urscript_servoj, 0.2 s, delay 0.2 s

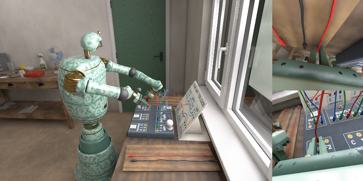R joints 75 -15 -110 81 54 -110 -34, 470 140 79, 80 0 -59, 0 -100 0, 10. L joints 69 37 -81 67 137 -131 -104, 434 295 25, -58 2 -82, -4 -100 0, 10. Torso joints 314. Base. Camera 623 -1115 717, -17 91 -37, 98 16 -7
servoj([1.3136, -0.2621, -1.9167, 1.4167, 0.9341, -1.9238, -0.5948]) # right
rq_move(231) # right
servoj([1.2078, 0.6435, -1.4218, 1.1637, 2.3861, -2.2909, -1.8192]) # left
rq_move(231) # left
set_torso([0.314])
set_base([0.000, 0.000, 0.0000])

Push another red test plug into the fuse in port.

servoj([1.3085, -0.2627, -1.9228, 1.4100, 0.9295, -1.9134, -0.5968]) # right
rq_move(255) # right
servoj([1.2081, 0.6431, -1.4218, 1.1626, 2.3866, -2.2914, -1.8194]) # left
rq_move(255) # left
set_base([0.000, 0.000, -0.0004])
